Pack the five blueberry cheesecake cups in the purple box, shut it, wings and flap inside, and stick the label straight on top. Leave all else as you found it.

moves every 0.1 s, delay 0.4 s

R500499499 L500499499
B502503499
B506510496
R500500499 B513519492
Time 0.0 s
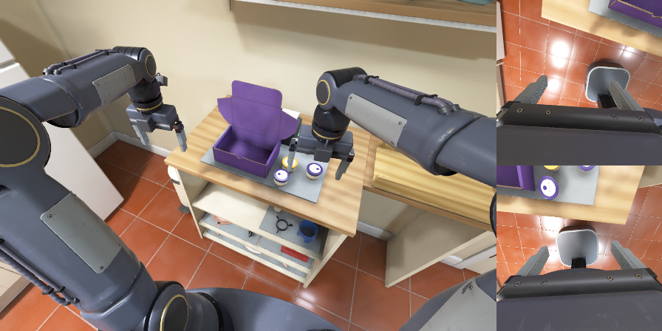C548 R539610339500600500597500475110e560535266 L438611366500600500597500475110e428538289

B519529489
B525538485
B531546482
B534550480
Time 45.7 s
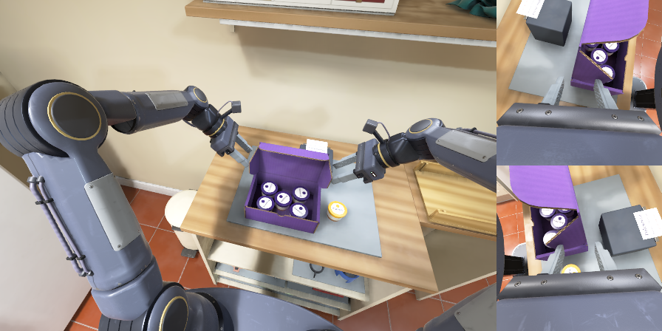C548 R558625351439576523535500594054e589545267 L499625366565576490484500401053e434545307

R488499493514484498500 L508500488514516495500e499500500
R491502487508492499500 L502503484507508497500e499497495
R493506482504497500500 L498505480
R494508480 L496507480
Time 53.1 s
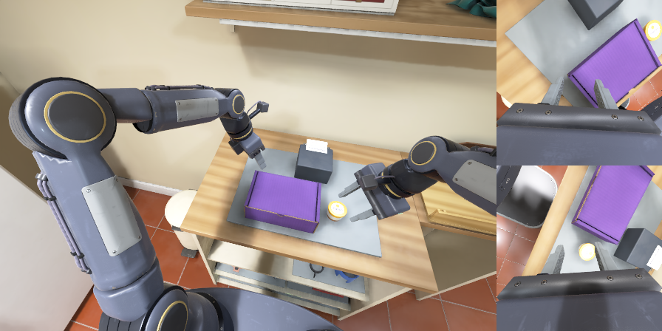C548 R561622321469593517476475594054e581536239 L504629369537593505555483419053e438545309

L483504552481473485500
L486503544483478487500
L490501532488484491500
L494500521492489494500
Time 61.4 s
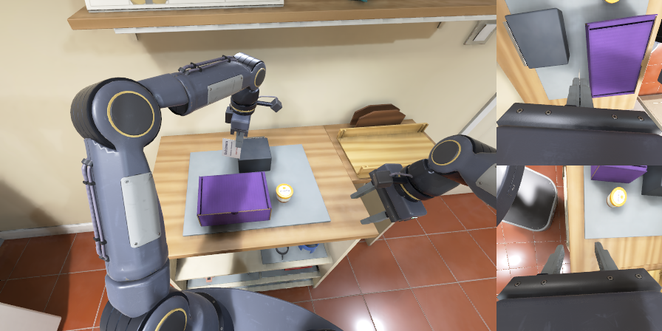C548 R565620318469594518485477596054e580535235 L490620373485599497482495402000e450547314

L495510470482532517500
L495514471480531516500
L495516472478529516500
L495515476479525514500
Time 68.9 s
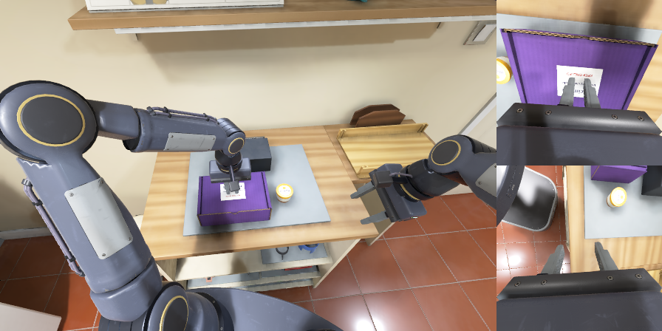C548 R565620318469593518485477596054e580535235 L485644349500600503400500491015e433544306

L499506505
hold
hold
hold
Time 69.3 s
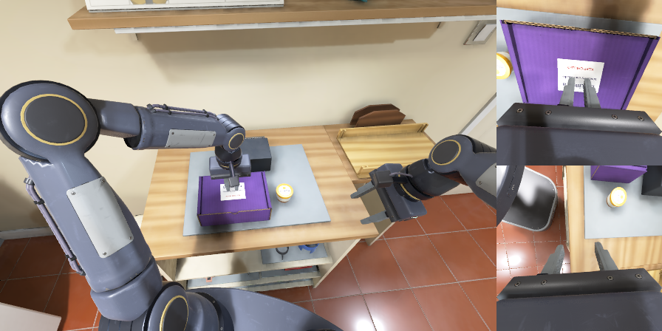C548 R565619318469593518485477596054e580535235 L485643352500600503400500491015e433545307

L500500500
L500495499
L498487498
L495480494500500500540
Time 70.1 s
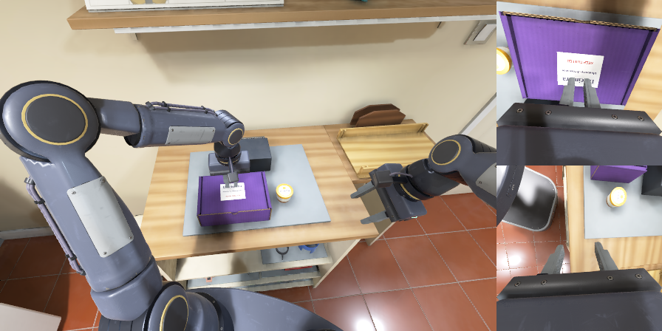C548 R565620318469594518485477596054e580535235 L484641353500600503400500491015e433545306

L466478461
L466479460
L469482463
L473485469
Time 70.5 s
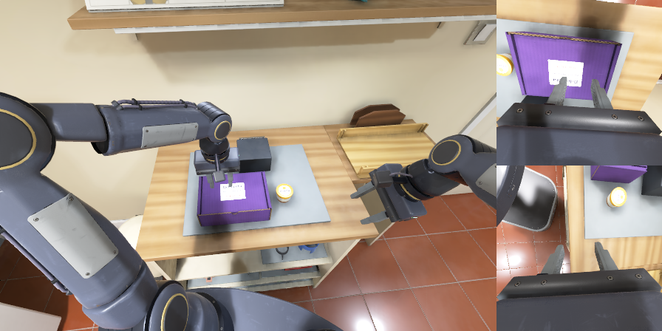C548 R565620318469593518485477596054e580535235 L476630344500600503400500491049e428539293

L480489478
L487492485
L494496493
hold
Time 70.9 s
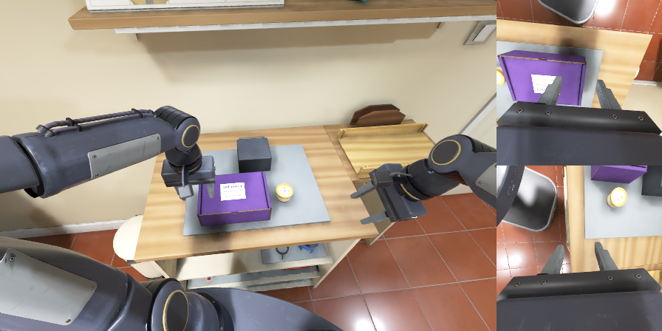C548 R565619318469593518485477596054e580535235 L463622329500600504400501491060e425535268

hold
hold
hold
hold
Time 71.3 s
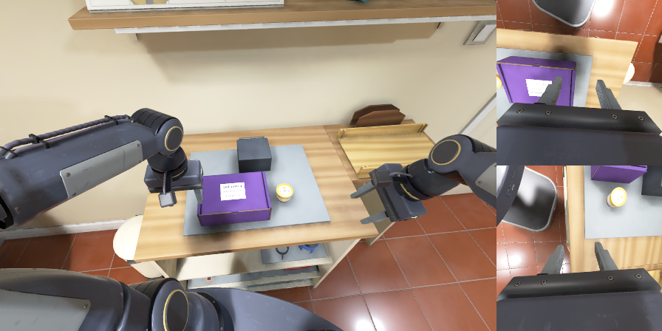C548 R565619318469593518485477596054e580535235 L458620324500600503400501491060e426535256

hold
hold
hold
hold
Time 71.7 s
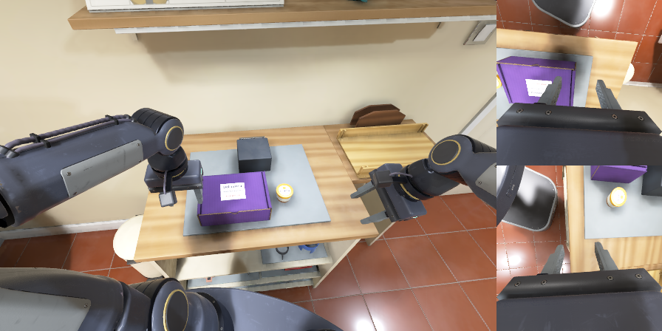C548 R565620318469594518485477596054e580535235 L458620324500600503400500491060e426535256

hold
hold
hold
hold
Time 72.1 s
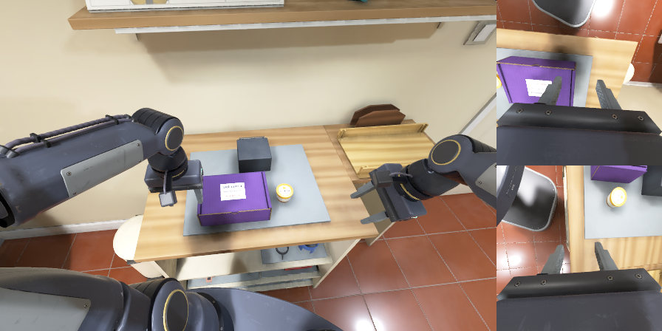C548 R565620318469594518485477596054e580535235 L458620324500600503400500491060e426535256

done
